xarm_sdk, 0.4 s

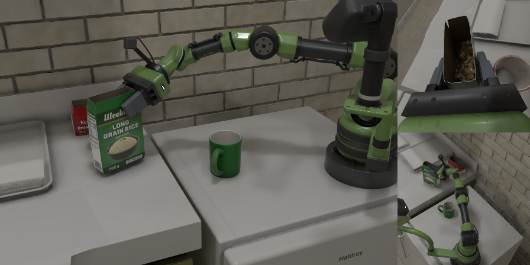R 506 269 149, 38 83 -42, 91 -41 1, 47. Camera -15 1004 518, 37 -81 -44, -91 -41 -1
arm.set_servo_cartesian([506.1, 269.1, 148.9, 179.1, -65.5, 66.5])
arm.set_gripper_position(426)

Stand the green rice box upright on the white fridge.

arm.set_servo_cartesian([501.9, 259.8, 178.6, 178.6, -65.9, 65.3])
arm.set_gripper_position(396)
